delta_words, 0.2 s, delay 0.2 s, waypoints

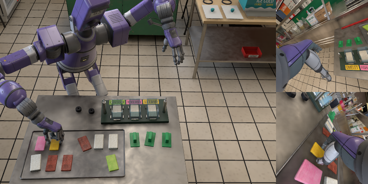R -375 1178 843, 2 93 -37, 100 0 5, 26, tips 15 18 124, 15 74 125, 6 43 69, -10 41 62. L 185 887 1165, 0 100 0, -50 0 87, 96, tips 15 12 123, 21 -106 124, 4 -106 125, -13 -107 122. Base. Camera 2019, 2 70 71, 100 -3 0

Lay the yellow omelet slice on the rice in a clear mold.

R right 22 up 50 away 9 ccw 1 close 15t500503500i501498499m500500501r500500500 L right 0 B500500500
